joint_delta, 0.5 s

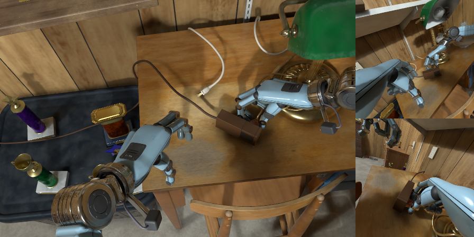R joints 3 46 6 111 59 -54 9, 505 -286 29, -5 29 -96, 99 16 -1, 21, tips 16 70 128, 26 107 127, 7 108 127, -9 63 71, -20 61 62. L joints 74 44 -58 83 109 -51 -21, 560 -61 153, -27 -14 -95, -37 93 -3, 80, tips 16 -41 127, 25 -137 128, 6 -138 128, -9 -63 71, -20 -61 63. Torso joints 313. Camera 366 89 794, 34 -30 -89, -76 -64 -8

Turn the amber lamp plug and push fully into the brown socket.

R500500500500501500500495t500500500i500499500m500490500r500500500l501500500 L500500500500500500500501t500500500i500500500m500500500r500500500l501500500
